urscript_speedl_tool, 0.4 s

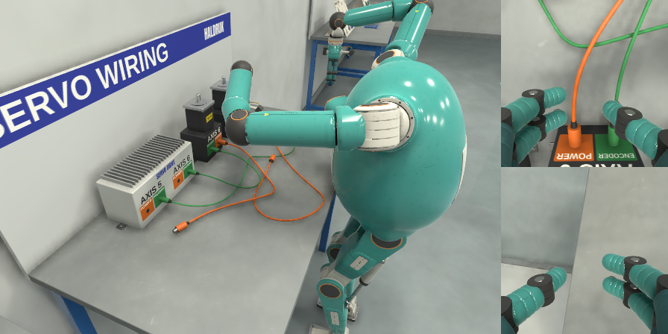R 354 505 1428, 0 100 0, -18 0 -98, 32, tips 0 -25 146, 12 24 147, -12 24 146. L -41 587 1070, -5 100 3, -47 1 -88, 32, tips 0 25 146, 12 -24 147, -12 -24 147. Base. Camera 699, 0 57 82, 100 0 0

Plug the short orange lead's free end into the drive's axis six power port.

speedl(in_tool([0.000, 0.000, 0.000, 0.00, 0.00, 0.00]), a=5) # right
rq_move(191) # right
set_thumb([0.000, 0.000, 0.000]) # right
set_index([0.000, 0.000, 0.000]) # right
set_middle([0.000, 0.000, 0.000]) # right
speedl(in_tool([0.037, 0.242, 0.000, -0.02, 0.00, -0.82]), a=5) # left
rq_move(190) # left
set_thumb([0.000, 0.000, 0.000]) # left
set_index([0.000, 0.000, 0.000]) # left
set_middle([0.000, 0.000, 0.000]) # left
set_base([0.000, 0.000, 0.000])
